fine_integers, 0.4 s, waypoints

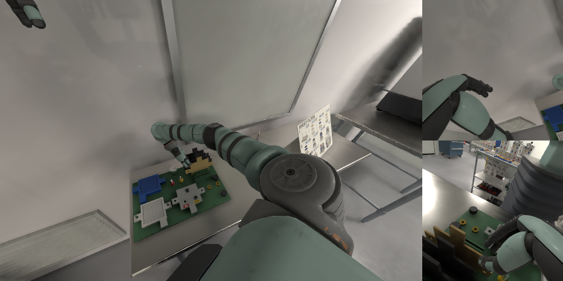R 458 -314 136, -7 -43 -90, -93 36 -10, 15, tips 13 25 104, 18 53 106, 4 54 105. L 424 -75 688, 0 0 -100, -100 0 0, 81, tips 13 10 103, 18 -89 104, 3 -90 105. Base. Head -46 41. Camera 54 -62 691, 52 -54 -66, -72 -70 0
45770,-31426,13616,15559,-23276,4619,1539,1252,2534,10434,1774,5295,10556,371,5372,10504,42393,-7517,68823,22210,-22189,-42,8060,1273,1031,10332,1781,-8901,10427,342,-8950,10525,0,0,0,-7983,7210

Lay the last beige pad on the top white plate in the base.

45245,-32492,10652,15557,-23285,4627,1565,1265,2469,10477,1772,5312,10561,373,5388,10511,42330,-7615,68837,22213,-22193,-36,8060,1273,1031,10332,1781,-8901,10427,342,-8950,10525,6,-8,-1,-7980,7214
